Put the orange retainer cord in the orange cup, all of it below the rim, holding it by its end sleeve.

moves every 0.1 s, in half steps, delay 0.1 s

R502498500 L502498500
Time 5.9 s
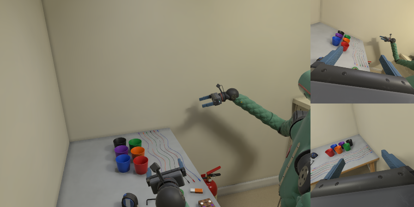C521 R575652631403525500499498600110e733708633 L507640439494513599596475509110e576721323

R502496500 L502496500
R502490500e497490503 L501490498e497492503
R501482498e497484503 L501484498e499486502
R501476498e496476501 L503476497e499478502
R503470497e497470503 L504470499e499472502
R504464499e499464502 L502464500e496464501
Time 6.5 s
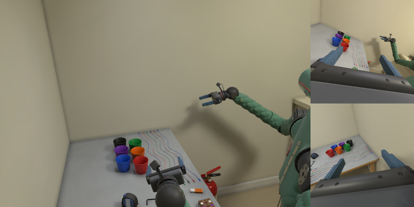C521 R575649631403525500499498600110e732705633 L507637439494513599596475509110e576718323

R502458500e497458503 L502458500e496460501
R502450500e495452505 L501450498e494454501
R502444500e494448508 L501444498e492450502
R502444500e494448508 L501446498e492450500
R501452498e495452505 L502452500e494456501
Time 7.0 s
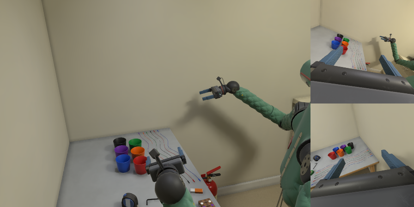C521 R575636631403525500499498600110e732692634 L507624439494513599596475509110e575705323

R501458498e497456503 L502458500e497460503
R501456498e499456502 L501456498e499458502
R502454500e496454501 L503456497e499458502
R504454499e497454503 L503454497e499456502
R504454499e497454503 L502454500e496456501
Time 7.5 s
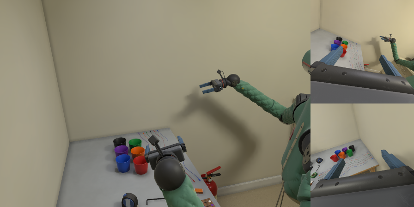C521 R575626631403525500499498600110e732683634 L507614439494513599596475509110e575696323

R501456498e497456503 L502456500e497456503
R501454498e497454503 L502454500e497456503
R502452500e497452503 L501454498e497456503
R504454499e497454503 L501454498e497456503
R504452499e497452503 L503452497e496454501
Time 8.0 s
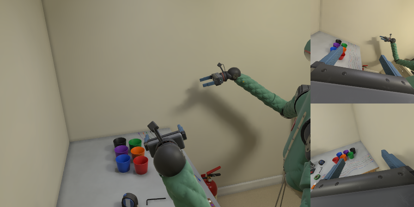C521 R575613631403525500499498600110e732669634 L507602439494513599596475509110e575682323

R501454498e497454503 L503454497e497456503
R501450498e495452505 L501452498e497454503
R501452498e497452503 L502454500e497456503
R502454500e497452503 L502454500e496456501
R502454500e497452503 L504454499e497456503
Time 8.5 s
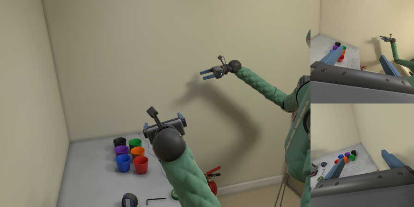C521 R575601631403525500499498600110e732657634 L507590439494513599596475509110e575670323

R504452499e497454503 L503454497e496454501
R503454497e497454503 L501456498e497456503
R501454498e497452503 L501452498e495454503
R501452498e497450503 L502452500e495454503
R504452499e495452503 L504452499e495454503
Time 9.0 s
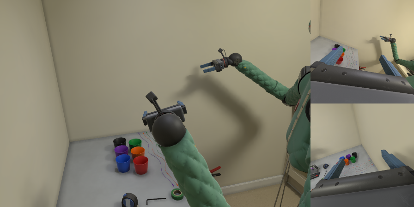C521 R575590631403525500499498600110e732645634 L507578439494513599596475509110e575658323

R504452499e495452503 L503452497e494456501
R502456500e497456503 L501456498e497458503
R501454498e495452503 L501456498e497456503
R501452498e495452503 L501454498e495454503
R503450497e495450505 L503450497e494452501
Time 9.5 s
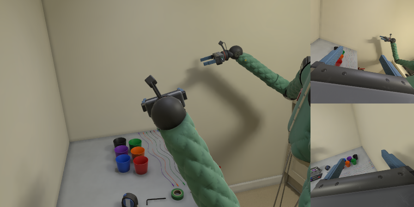C521 R575578631403525500499498600110e732634634 L507567439494513599596475509110e575647323

R504456499e497454503 L504456499e497456503
R504456499e497454503 L504456499e497458503
R502456500e495454503 L501456498e495458503
R501454498e495454505 L501454498e495456503
R501456498e495454503 L501456498e495456503
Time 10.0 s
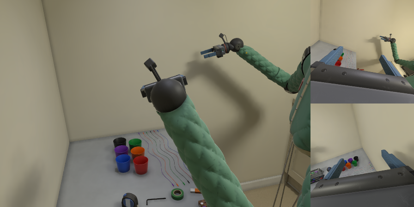C521 R575567631403525500499498600110e732623634 L507555439494513599596475509110e575636323

R503458497e497456503 L504458499e497458503
R504464499e498460500 L503464497e501464504
R504470499e498466499 L503470497e501470504
R504476499e496474501 L501478498e499476504
R501484498e495484503 L502486500e495486503
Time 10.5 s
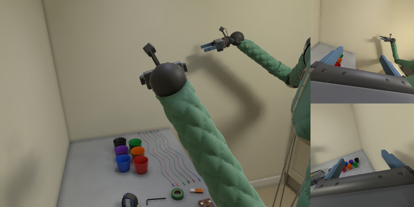C521 R575558631403525500499498600110e733614633 L507546439494513599596475509110e576627323

hold
hold
hold
hold
hold
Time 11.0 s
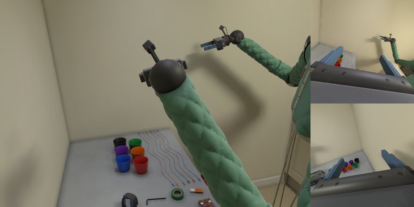C521 R575557631403525500499498600110e733613633 L507545439494513599596475509110e576626323

L507514504495500495497
L510536514487500489489
L514562523479500482500
L517582529472500478492
L520594534470500476500
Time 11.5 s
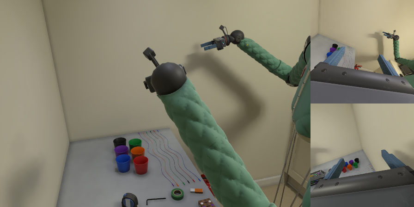C521 R575557631403525500499498600110e733613633 L509556443496524597593467512091e577623319

L523598536470500476492
L523604538468502477500
L523604536468504479491e473468498
L523606536469504481500e468482512
R504498499 L523610538469506483491e466496522
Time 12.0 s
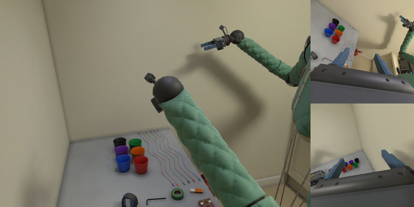C521 R575557631403525500499498600110e733613633 L515586455507552585584452523074e574612313

L523608538470506487500e464506531
L523606536473506490491e468518538
R503496497 L521606536473506492500e469528544
L521606536474506494491e473536550
L520604534477506497500
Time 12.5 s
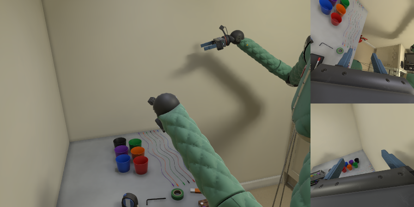C521 R575557631403525500500498600110e733613633 L520613464517569570581450530048e568614319

L520604534479508499492
L516606533480508501500
L516606533481506505491
L516608533481506509500
L514608534482506510500
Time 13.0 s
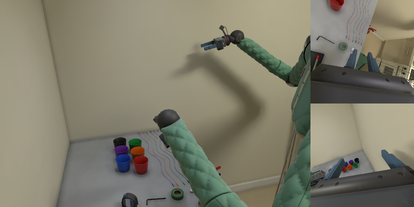C521 R575557631403525500500498600110e733613633 L524642474520581555583457534030e565624331

L512608534482506512500
L510606533483504516500
L507604531486504520500e508546550
L507610531487504522497
L505606532487502524500
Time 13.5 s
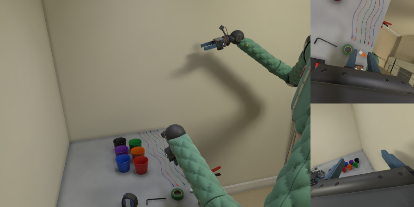C521 R575557631403525500499498600110e733613633 L527674484509591540591476535030e566637345

L503604530490500525500
L500594527491500525500
L499574521493500522500
L495554515496500517500
L496538511497498513500
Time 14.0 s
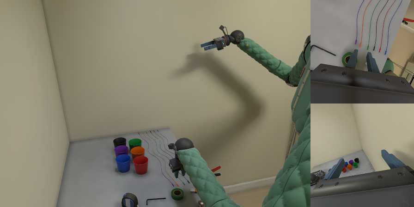C521 R575557631403525500499498600110e733613633 L526695491492594533593495535027e569645352

L497520503500498508500
L500504500501500504500
hold
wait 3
L501496496
hold
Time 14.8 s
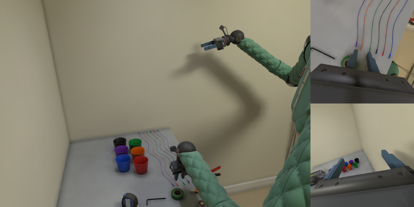C521 R575557631403525500499498600110e733613633 L526699492488594532593500536027e570647354

L501496496
hold
hold
hold
L496522507500500500493
L491546514
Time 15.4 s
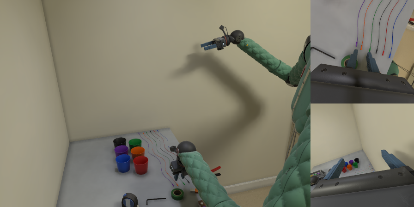C521 R575557631403525500499498600110e733613633 L526699492488594532593500536027e570647354

L492554518
L495544514
L498530509
L499518502
L500510500
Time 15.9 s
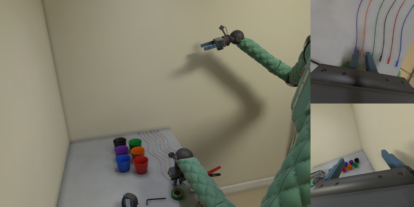C521 R575557631403525500499498600110e733613633 L524712496488594532593500536020e572651359

L500504500
hold
hold
L500504498500500500480
hold
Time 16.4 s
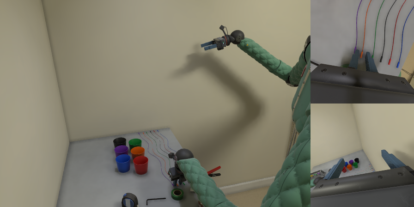C521 R575557631403525500499498600110e733613633 L524712496487594532593501536020e572651360

hold
hold
hold
L502498500
hold
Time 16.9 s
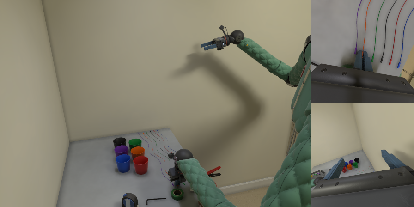C521 R575557631403525500499498600110e733613633 L524712497487594532593501536004e572651360

hold
hold
L499490502
L496480509500498500500
L491468523
L487460532
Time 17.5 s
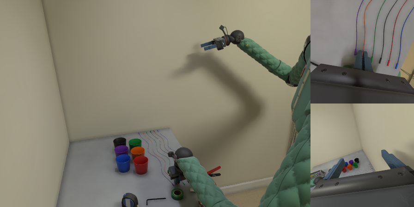C521 R575557631403525500499498600110e733613633 L523710498487594532593500537004e571651361

L483450543502498500500
L481446550502496500500
L477438559
L478436563500496500500
L473428570500496502500
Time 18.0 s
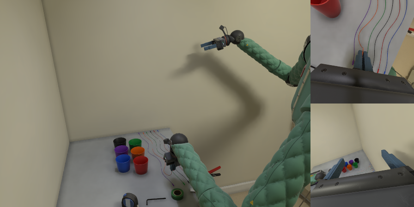C521 R575557631403525500499498600110e733613633 L517695514487594532592500539004e563651376

L472428572502496501500
L471424577502494501500e464496593
L471424577e467492596
L471422579500494500500
L471422577502494501500
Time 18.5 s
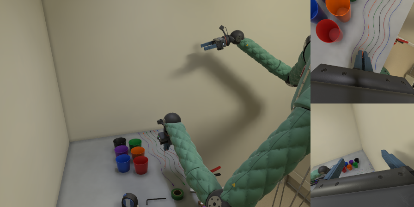C521 R575557631403525500500498600110e733613633 L510678532485593532591500543004e556650393

L470426575502494501500
L469422577502494501500
L471422577502494501500
L471420579502492501500
L472422574502492501500
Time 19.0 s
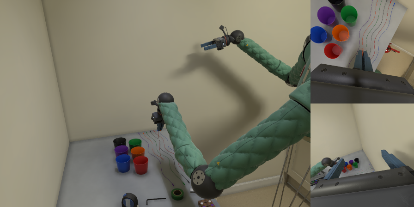C521 R575557631403525500500498600110e733613633 L501657556482593532587500549004e545640421

L472420574502494501500e476458600
L470418575502494501500e479452602
L472420572500494502500e480446599
L471418570500494502500e482440597
L471418570502494501500
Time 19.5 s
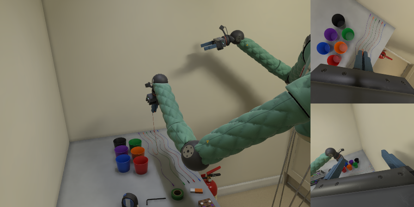C521 R575557631403525500500498600110e733613633 L494638574480593532585500553004e540631439

L471414570502492501500
L473416568502492501500
L471410569502494501500
L473410566502496501500
L474408562502496501500e483398576
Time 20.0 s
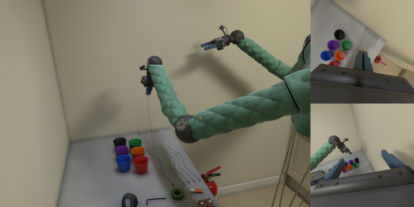C521 R575557631403525500500498600110e733613633 L485617593478592532582500558004e536613461

L473408560502494501500e485392574
L472402556e496394579
L476402555502496501500e510402586
L477398551502496501500
L478398546
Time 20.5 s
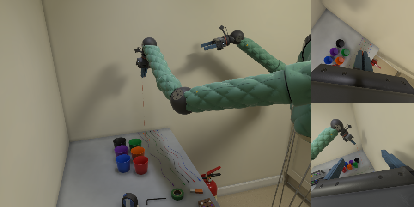C521 R575557631403525500500498600110e733613633 L478593610476592532579500561004e533588478

L479394540e517378570
L481394531500498502500e518374557
L482394521
L486398511502498500500
L490400502
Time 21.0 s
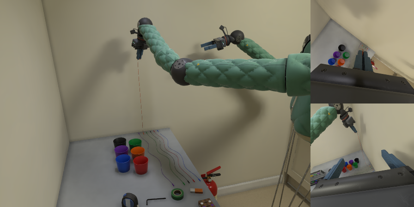C521 R575557631403525500500498600110e733613633 L472566620475591532578500562004e534561490

L492404492
L496408476
L499416459
L498424439
L499434424500500500500e482488477
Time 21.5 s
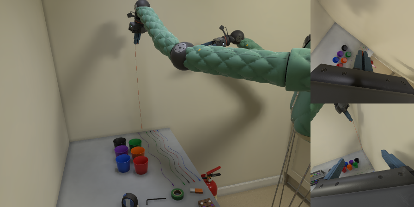C521 R575557631403525500499498600110e733613633 L470542613475591532578500563004e532544489

L497446408
L498460398
L497476390
L499488391e469538438
L499498393e470538435
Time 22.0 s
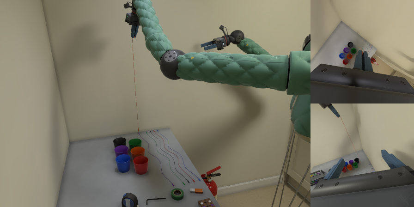C521 R575557631403525500499498600110e733613633 L469533587474591532578500563004e521552469

L500500403e469514429
L500498414e470496427
R503496497 L500496424e473482430
L501498436e481486445
L502498446e487490454
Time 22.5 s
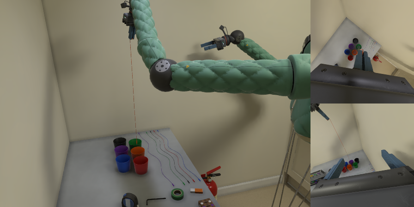C521 R575557631403525500499498600110e733614633 L469533568474591532578500563004e514553451

L504500456e489484462
L503498460e493492469
L503496462e495498479
L506496464e495494479
L504496466e494482475
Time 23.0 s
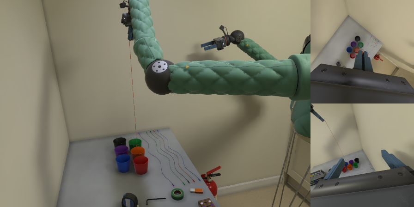C521 R575557631403525500499498600110e733614633 L469533557474591532578500563004e510551435

L504496472e496484476
L502498481
L502498491
hold
hold
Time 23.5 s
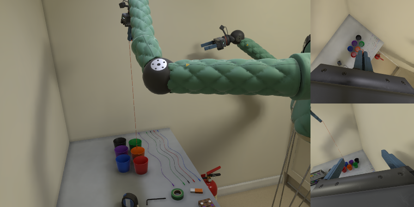C521 R575557631403525500499498600110e733614633 L470533553475591532578500563004e509549430

hold
hold
hold
hold
hold
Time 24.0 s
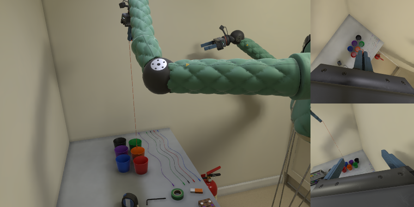C521 R575557631403525500499498600110e733613633 L470533553475591532578500563004e509549430

L503500497
L503512497
L503530495
R501496496 L500552492
L499568488
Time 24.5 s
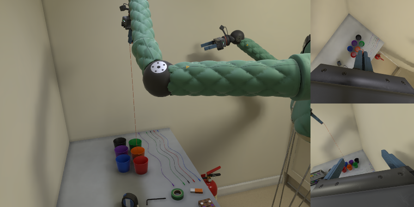C521 R575557631403525500499498600110e733613633 L470540553475591532578500563004e509553428

L501588487
L504602489500500498500
L502608489
L502606491
L504610493498500499500
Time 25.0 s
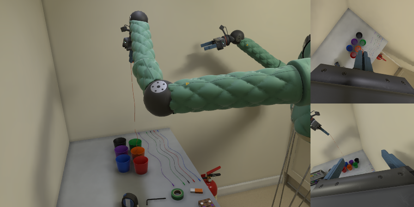C521 R575557631403525500499498600110e733613633 L469563551475592531578499563004e509565422

L504612493e512568499
L501608494498500499500
L501610496
L501606496498500499500
L503608497
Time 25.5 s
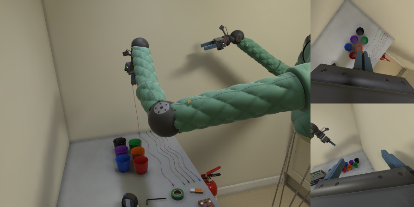C521 R575557631403525500499498600110e733613633 L470597551477593529578500563004e513584417

L501606498498500499500
L501610498
L501608496498500499500
L501610496
L501606498500500498500
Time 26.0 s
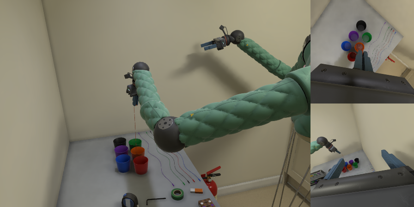C521 R575557631403525500499498600110e733613633 L470626551478594527578500563004e517596415

L501606498498500499500
L503612497498500499500
L501604498
L501606496500500498500
L501606496498500499500
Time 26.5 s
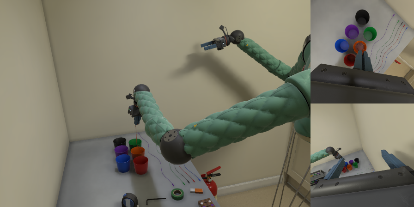C521 R575557631403525500499498600110e733613633 L470656551480595525578500563004e522608416

L500608500
L499608502
L499596502500500500500
L498586500e525536535
L498560499e522530532
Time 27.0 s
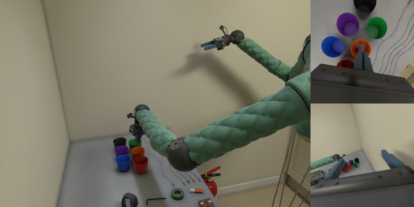C521 R575557631403525500500498600110e733613633 L469683552481595524578500563004e527618421

L501544498e517522527
L501522496
hold
hold
hold
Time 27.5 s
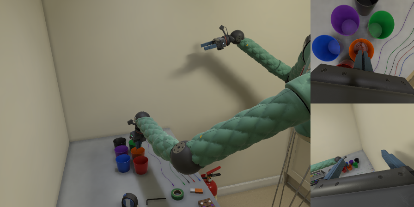C521 R575557631403525500499498600110e733613633 L469689552480595524578500563004e529621422

hold
hold
hold
L498516500
L495534503
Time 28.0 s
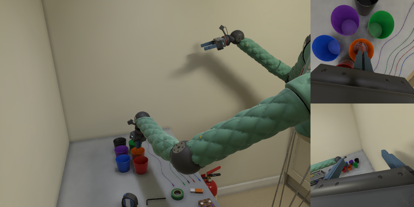C521 R575557631403525500499498600110e733613633 L469690552480595524578500563004e529621422

L495550503
L497552503
L498550500
L498542499
L498530499
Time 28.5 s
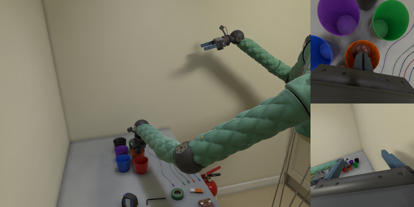C521 R575557631403525500499498600110e733613633 L467703553481595524578500563004e532624427

L500518498
L501508498
hold
hold
hold
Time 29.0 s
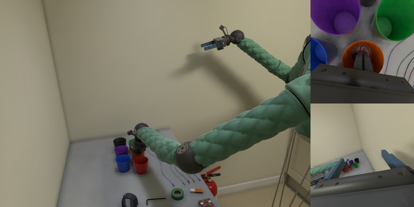C521 R575557631403525500499498600110e733613633 L467707553480595524578500563004e534626429

L501496498500500500511
hold
hold
hold
L501492498
